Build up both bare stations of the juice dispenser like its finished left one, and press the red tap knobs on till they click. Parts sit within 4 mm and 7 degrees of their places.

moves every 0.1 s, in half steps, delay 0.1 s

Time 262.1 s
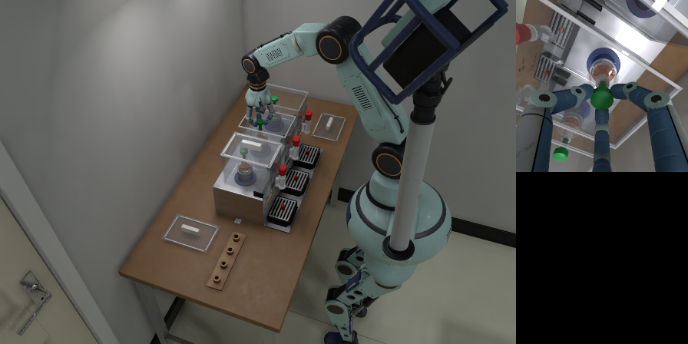C546 R495761571503600497407504536023t500480646i517510646m483510646e550653525

R500510500
R500512500t500505498i491496496m510496496
hold
R500500500
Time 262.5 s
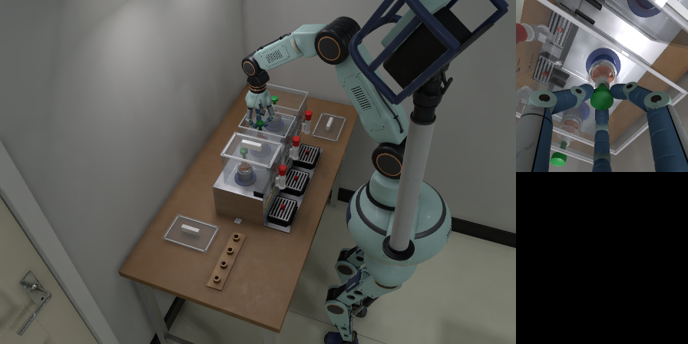C546 R495763571503600498407504536023t500480645i517510646m483510646e550654526

hold
hold
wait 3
Rt500504499i493496497m508497497
Rt500501500i497499499m503499499
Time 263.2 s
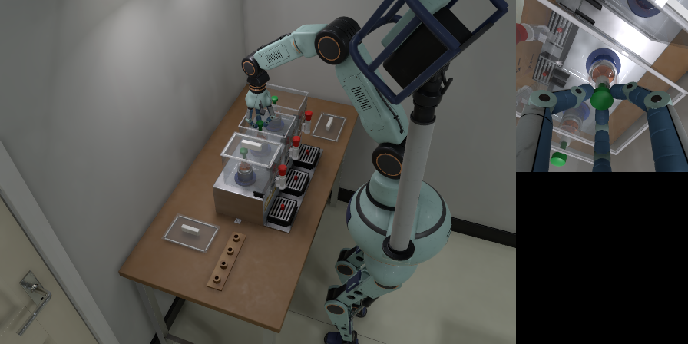C546 R495763571503600498407504536023t500480645i517510646m483510646e550654526

Rt500499500i501501500m499500500
Rt500497500i502502500m497502500
Rt500495500i504503500m496503500
Rt500493500i507504500m493504500
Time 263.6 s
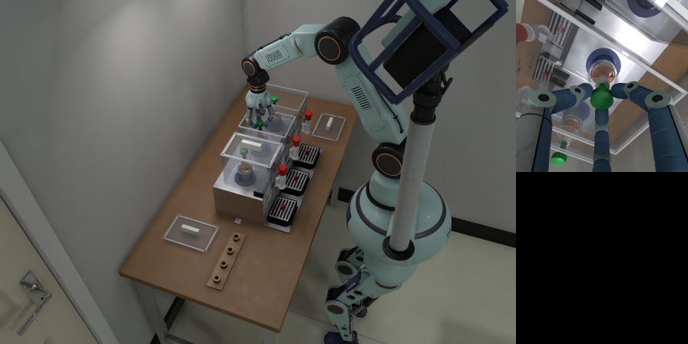C546 R495763571503600498407504536027t500478646i518511646m482510646e550654526

hold
Ri504502501m496502501
R500498500t500499501
R499480499
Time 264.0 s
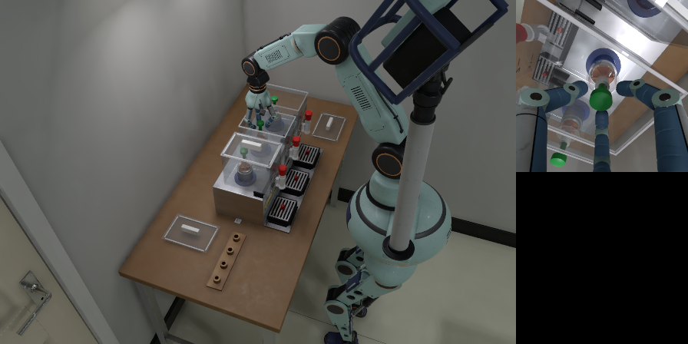C546 R495763571503600498407504536040t500472646i524515646m476514646e550654526

R496456499t500498500i502501500m498501500
R484440498
R470434493t500498500
R445444487i501500500
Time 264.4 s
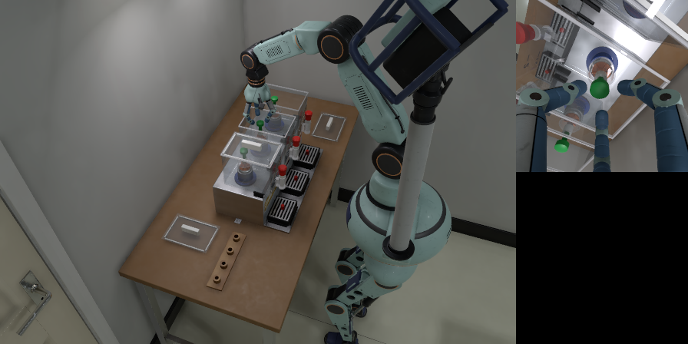C546 R494754571503600498407504536044t500470646i526515647m474515647e552652524

R422460478
R411476472501500501500
R407482465
R407488457
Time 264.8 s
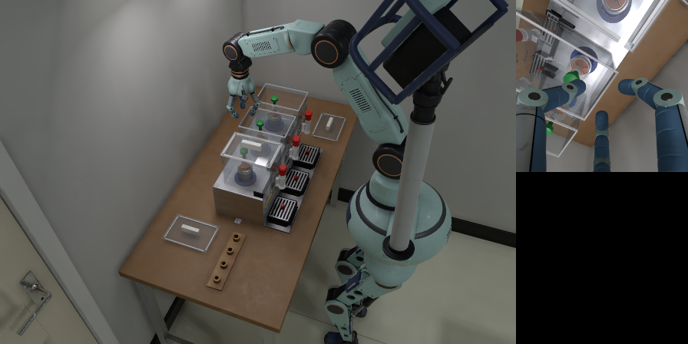C546 R478745566503600498407504536046t500469647i527516647m473515647e546655522

R409494450
R413502443500500503500
R419512437
R429524433
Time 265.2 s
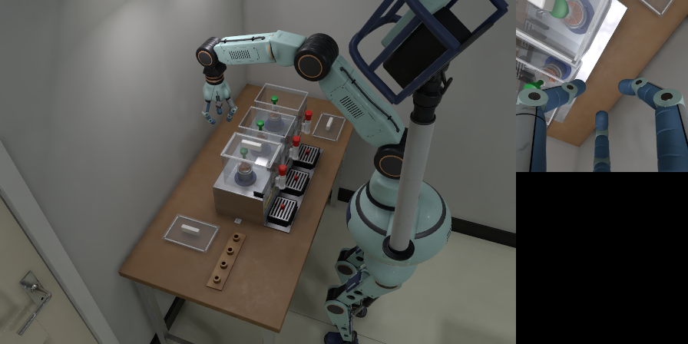C546 R461743557503600498407503536046t500469647i527516647m473515647e534664520

R436536429500500503500
R444544426
R454552425501500501500
R463562427
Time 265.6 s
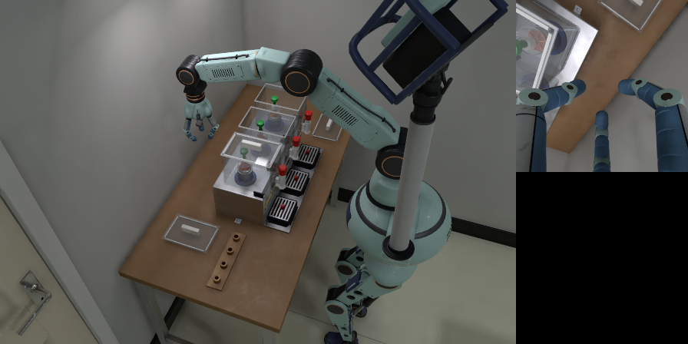C546 R444750540502600499407502536046t500469647i527516647m473515647e524673514

R470570435500500503500
R477580439
R482584442
R485586445
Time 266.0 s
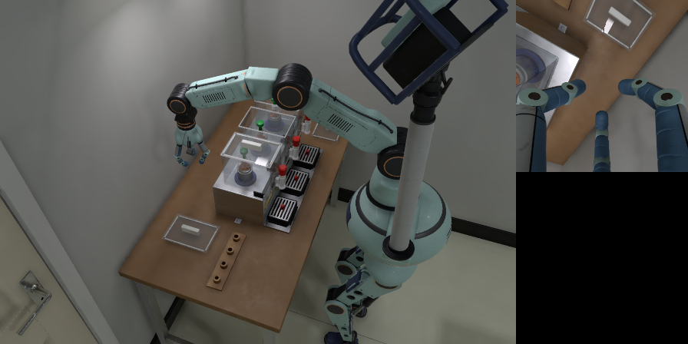C546 R437766524501600499407502536046t500469647i527515647m473515647e518680508

R488586448500500503500
R491588448
R493588445
R495588446
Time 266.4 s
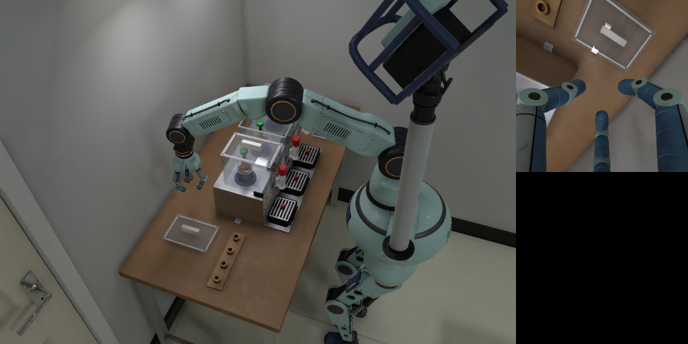C546 R434785512501600499407501536046t500469647i527515647m473515647e513688503

R495588446
R496584453
R498578463501500501500
R499564476
